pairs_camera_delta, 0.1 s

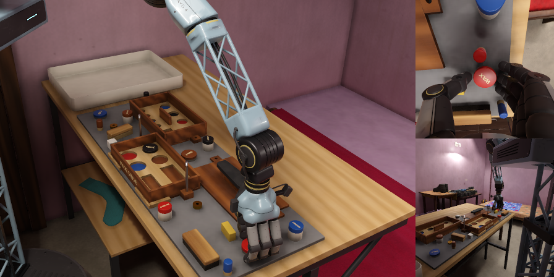R 112 265 1237, -2 86 51, 39 48 -79, 55, tips 0 -40 176, 30 37 178, 0 38 178, -30 37 178. Camera 891, 2 -86 -51

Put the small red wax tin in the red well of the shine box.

position x=+0 y=+0 z=+0 grip=-8 thumb thumb_x=+0 thumb_y=+5 thumb_z=+0 index index_x=+0 index_y=-4 index_z=+0 middle middle_x=+0 middle_y=-5 middle_z=+0 ring ring_x=+0 ring_y=-5 ring_z=+0
